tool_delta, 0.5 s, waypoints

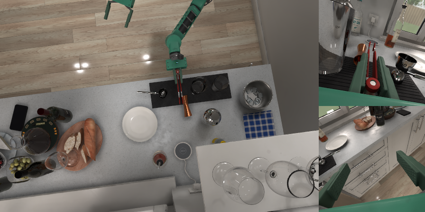R -224 1176 577, -35 42 -84, -92 0 39, 104. L 105 1292 271, 13 0 -99, -99 0 -13, 18. Base. Camera 2282, 0 99 12, 100 0 0

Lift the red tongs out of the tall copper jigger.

R500500500 L490500500500500500490
